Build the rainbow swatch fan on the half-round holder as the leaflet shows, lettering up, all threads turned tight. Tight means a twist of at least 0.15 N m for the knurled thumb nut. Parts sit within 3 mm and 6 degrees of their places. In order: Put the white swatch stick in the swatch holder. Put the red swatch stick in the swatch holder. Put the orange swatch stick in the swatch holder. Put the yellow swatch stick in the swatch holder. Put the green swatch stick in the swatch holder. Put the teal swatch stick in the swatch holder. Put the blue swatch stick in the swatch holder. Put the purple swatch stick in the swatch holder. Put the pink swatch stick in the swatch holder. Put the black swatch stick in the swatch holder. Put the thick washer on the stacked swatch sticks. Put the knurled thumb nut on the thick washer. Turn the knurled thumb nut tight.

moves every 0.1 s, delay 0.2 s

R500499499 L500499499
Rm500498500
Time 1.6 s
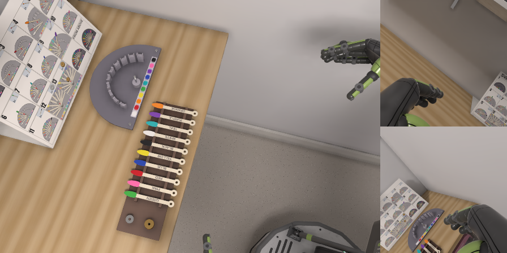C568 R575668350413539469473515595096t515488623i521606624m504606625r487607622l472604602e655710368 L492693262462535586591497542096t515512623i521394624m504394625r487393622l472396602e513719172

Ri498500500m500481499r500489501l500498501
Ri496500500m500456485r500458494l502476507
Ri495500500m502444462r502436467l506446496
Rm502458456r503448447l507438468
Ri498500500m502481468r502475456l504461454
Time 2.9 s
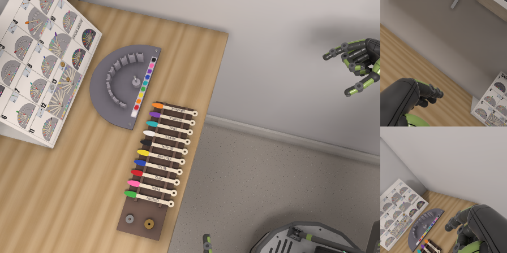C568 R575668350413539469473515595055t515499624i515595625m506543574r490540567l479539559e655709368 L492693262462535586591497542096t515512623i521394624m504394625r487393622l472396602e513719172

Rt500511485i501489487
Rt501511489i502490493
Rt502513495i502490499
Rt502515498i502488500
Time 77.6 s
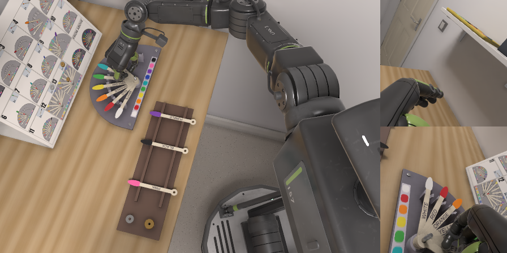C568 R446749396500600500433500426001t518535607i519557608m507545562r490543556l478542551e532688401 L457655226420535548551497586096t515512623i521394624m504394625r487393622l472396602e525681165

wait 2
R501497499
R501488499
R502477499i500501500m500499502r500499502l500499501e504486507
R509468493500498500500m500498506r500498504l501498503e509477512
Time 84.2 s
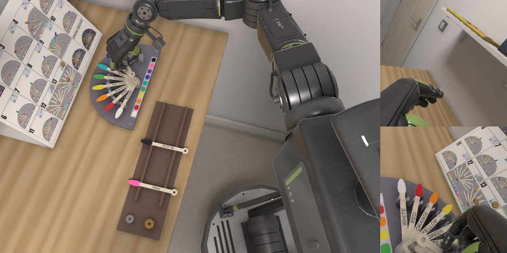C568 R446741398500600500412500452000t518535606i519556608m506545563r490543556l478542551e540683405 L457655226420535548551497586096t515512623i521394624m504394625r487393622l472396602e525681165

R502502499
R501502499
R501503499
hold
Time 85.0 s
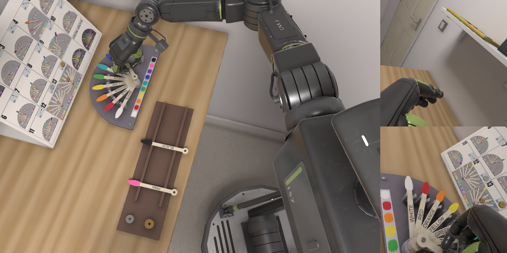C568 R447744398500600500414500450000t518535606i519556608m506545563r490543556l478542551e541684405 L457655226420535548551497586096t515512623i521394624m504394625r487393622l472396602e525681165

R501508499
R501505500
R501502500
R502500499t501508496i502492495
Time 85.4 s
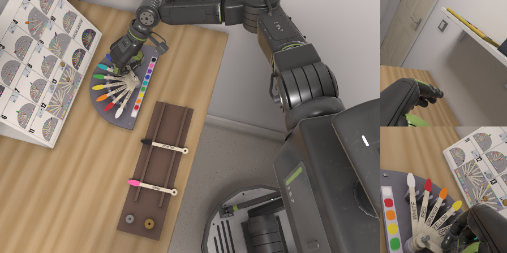C568 R447748398500600500414500450000t518535606i519556608m506545563r490543556l478542551e540686404 L457655226420535548551497586096t515512623i521394624m504394625r487393622l472396602e525681165

hold
hold
hold
Rt500504498i500496498
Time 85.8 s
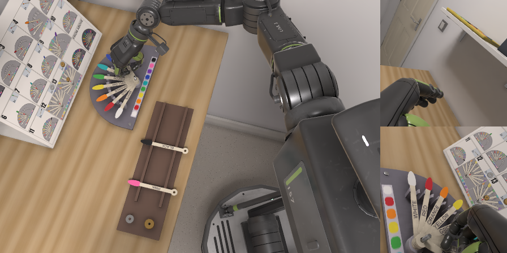C568 R447748398500600500414500450000t518535606i520556608m506545563r490543556l478542551e540687404 L457655226420535549551497586096t515512623i521394624m504394625r487393622l472396602e525681165

Rt499500500i499500500
Rt500498500i500502500
Rt500496501i500504500
Rt500497500
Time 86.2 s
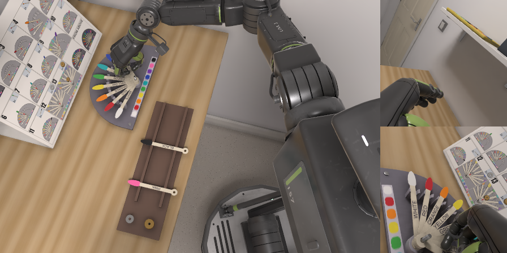C568 R447748398500600500414500450001t518535607i519556608m506545563r490543556l478542551e540687404 L457655226420535549551497586096t515512623i521394624m504394625r487393622l472396602e525681165

Rt500499500
hold
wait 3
R501492499
R501480499
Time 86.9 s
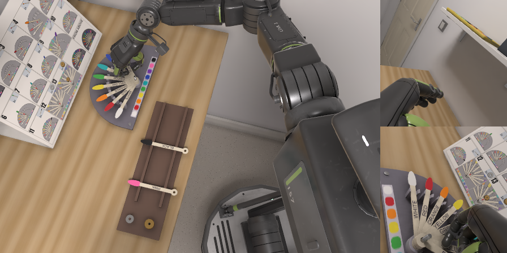C568 R447748398500600500414500450005t518533607i519559608m506545563r490543556l478542551e540687404 L457655226420535548551497586096t515512623i521394624m504394625r487393622l472396602e525681165

R503471491501498500500i499502500m500499504r500499502l500499501
R507468477501494500500m500498507r500498506l501498505
R512474460500490500500m500498508r500498504l500498504
R517486445499487500500m500500506r500498506l501499506e507493503
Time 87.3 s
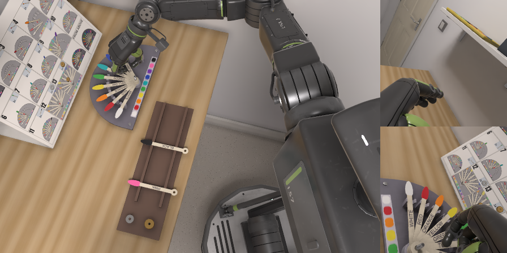C568 R448740395500600500415500448005t518533607i519560608m506544565r490543557l478541551e541683405 L457655226420535549551497586096t515512623i521394624m504394625r487393622l472396602e525681165

R520495436499485500500m500501504r500499505e503497501
R520498434500485500500m500500502r500499505l501500504e497498500
R519499433500485500500m500500502r500500502l500500502e490496500
R519499434499484500500r500500501e485495500
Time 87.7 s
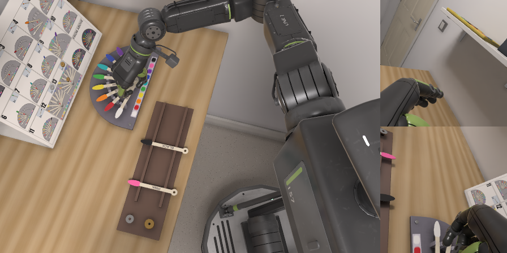C568 R455735371500600500427500432005t518532607i518562608m506544573r490540564l479539558e544679407 L457655226420535548551497586096t515512623i521394624m504394625r487393622l472396602e525681165

R520498434499484500500e482505496
R520498434499484500500e480522489
R519498433499484500500
R519499433499484500500
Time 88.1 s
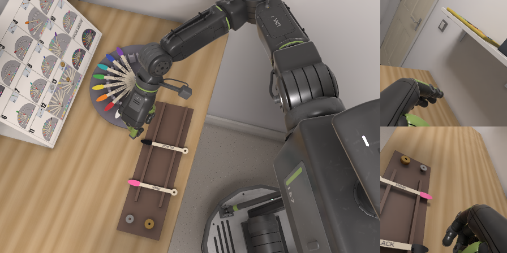C568 R464735343500600501445501416005t518532607i518562608m506543574r490540566l478539559e538679406 L457655226420535548551497586096t515512623i521394624m504394625r487393622l472396602e525681165

R518502436499485500500
R517507442499487500500
R514515456499490500500
R508525476500494500500
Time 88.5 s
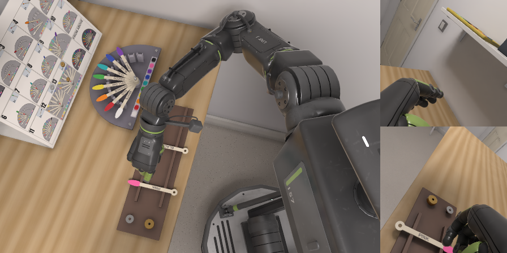C568 R472736315500600500466500406005t518532607i518562608m506543574r490540566l478539559e528695396 L457655226420535548551497586096t515512623i521394624m504394625r487393622l472396602e525681165

R504529491
R503526498499499501500
R501517501
R501507501
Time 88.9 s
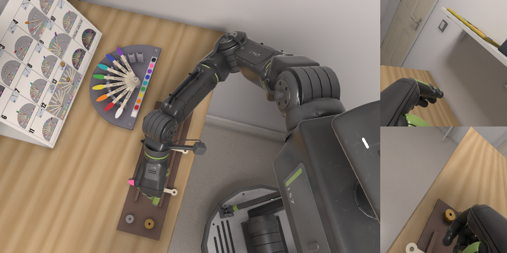C568 R475747305501600501473501404005t518532607i518562608m506543574r490540566l478539559e525705387 L457655226420535548551497586096t515512623i521394624m504394625r487393622l472396602e525681165

hold
hold
hold
hold
hold
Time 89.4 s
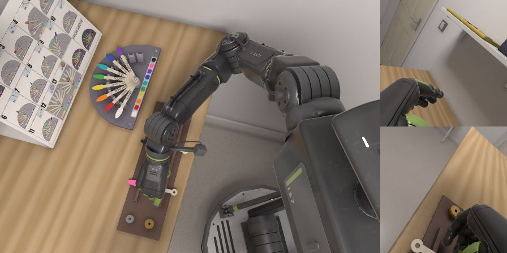C568 R475750305500600500474500404005t518532607i518562608m506543574r490540566l478539559e527706387 L457655226420535549551497586096t515512623i521394624m504394625r487393622l472396602e525681165

R500499501
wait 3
R502504500
R503509500
R502510500
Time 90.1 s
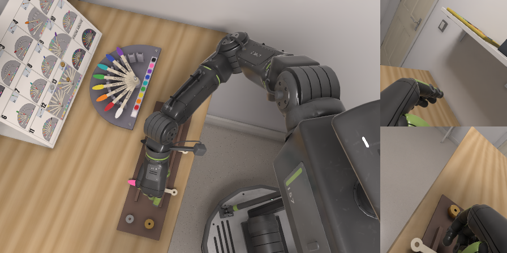C568 R474750306500600500473500404005t518532607i518562608m506543574r490540566l478539559e527706387 L457655226420535549551497586096t515512623i521394624m504394625r487393622l472396602e525681165

R501507500t500505500i501495500
R501504500
Ri500495500
Ri500496501
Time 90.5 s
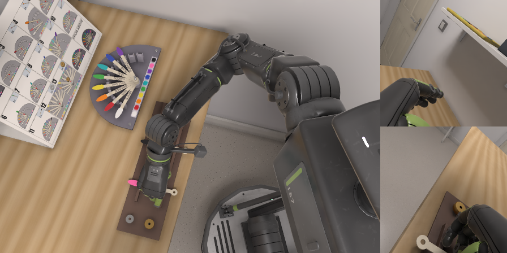C568 R475754305500600500473499404002t518535607i519559608m506543574r490540566l478539559e528707387 L457655226420535549551497586096t515512623i521394624m504394625r487393622l472396602e525681165

Rt500498499i500499500
Rt501502498i501496498m500500498r500500498l501500499
Rt501505496i501494496m500500497r500500497l501500497
Rm500500497
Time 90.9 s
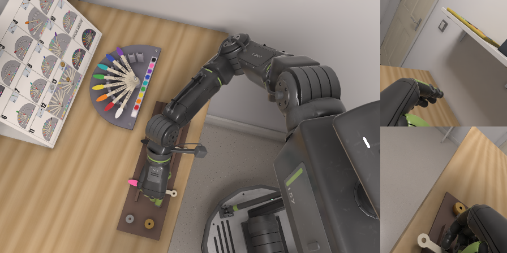C568 R475754305500600499473499404000t518535606i519557608m506543574r490540566l478539559e528707387 L457655226420535549551497586096t515512623i521394624m504394625r487393622l472396602e525681165

R501499501t501507496i501493497m500500497r500500497
R501488501m500500497r500500497l500500498
R501475502m500500497l500500498
R499463504500501500500t500508496m500500497r500500497l500501498
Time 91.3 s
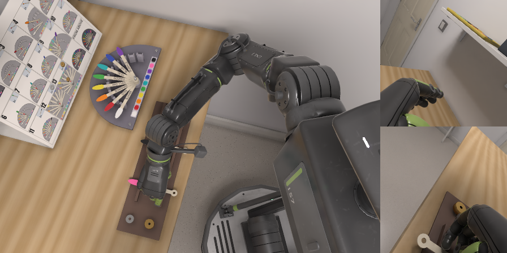C568 R475754306500600500473500404000t518535606i519556607m506544570r490540562l479539556e528707387 L457655226420535549551497586096t515512623i521394624m504394625r487393622l472396602e525681165

R498459510500503500500e494486509
R493466528500510500500m500500497r500501497l500501498
R488479547500516499500
R485490560500520499500m500500497l500501498
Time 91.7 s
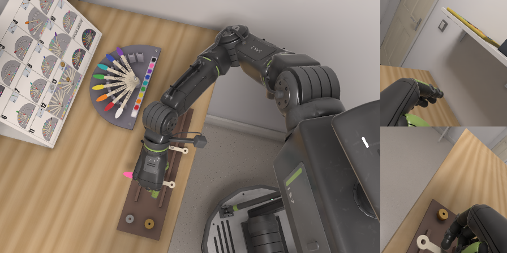C568 R474738309499600500470499405000t517535606i519556608m506544567r490540559l479540554e525702390 L457655226420535549551497586096t515512623i521394624m504394625r487393622l472396602e525681165

R484497564500522500500m500501498r499501499
R484499563501521500500e524457523
R484499560501520500500e521467515
R483500560501521500500m500501499r500501499l500501499e522484508
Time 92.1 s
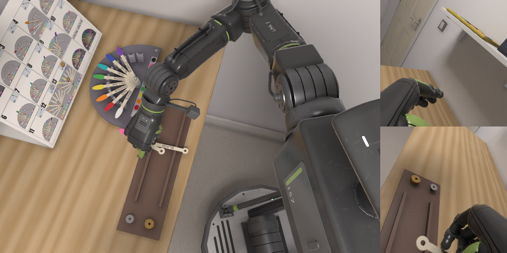C568 R467735335500600499442500418000t517535606i519556608m506544564r490541557l478541552e535684404 L457655226420535549551497586096t515512623i521394624m504394625r487393622l472396602e525681165

R483500563501522500500e523502502
R483499565501523500500e521511499
R484499566501523500500e514510498
R484499565501522500500e507506498
